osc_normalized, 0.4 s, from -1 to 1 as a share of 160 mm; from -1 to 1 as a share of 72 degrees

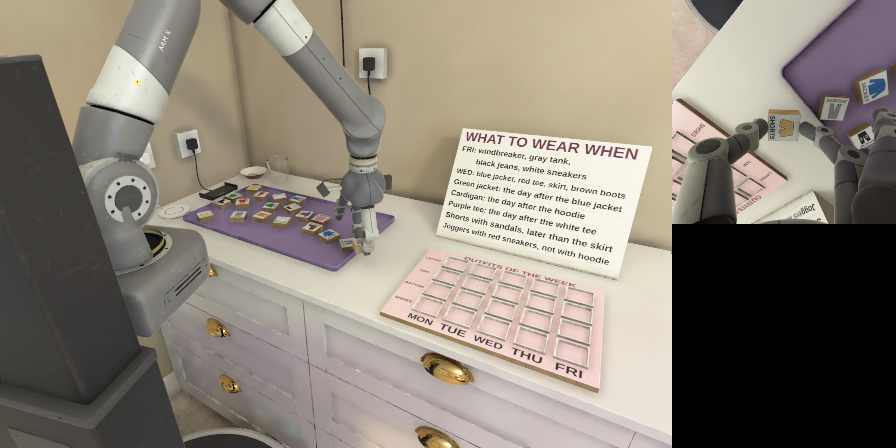R 421 -317 79, 3 2 -100, 88 47 4, 41, tips 0 -33 176, 30 116 164, 0 30 178, -30 116 164. Base. Camera -382 -500 533, 85 26 -45, 27 -96 -4

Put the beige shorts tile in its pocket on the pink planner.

[-0.233, -0.650, -0.001, 0.002, 0.003, -0.173, 0.66, 0.000, 0.000, 0.000, 0.000, 0.000, 0.000, 0.000, 0.000, 0.000, 0.000, 0.000, 0.000, 0.000, 0.000, 0.000]
